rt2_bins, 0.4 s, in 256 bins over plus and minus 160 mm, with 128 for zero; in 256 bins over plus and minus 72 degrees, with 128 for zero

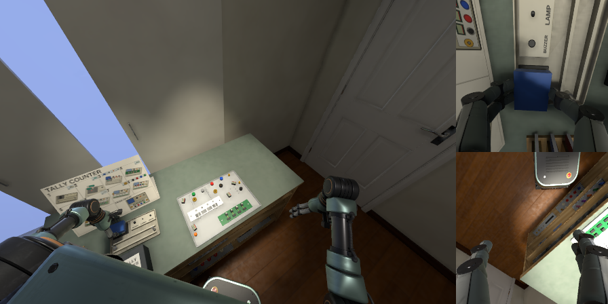R 452 -259 1014, 0 0 -100, 0 100 0, 126, tips 0 -75 146, 12 74 147, -12 74 147. L 250 638 833, 1 0 -100, -75 -66 -1, 49, tips 0 33 145, 12 -33 146, -12 -34 147. Base. Head 14 46. Camera 131 21 1664, 68 16 -72, 23 -97 0

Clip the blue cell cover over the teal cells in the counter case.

0 128 128 128 128 128 128 0 128 128 128 128 128 128 128 128 128 128 128 127 128 128 129 184 128 128 128 128 128 128 128 128 128 128 128 128 128 128
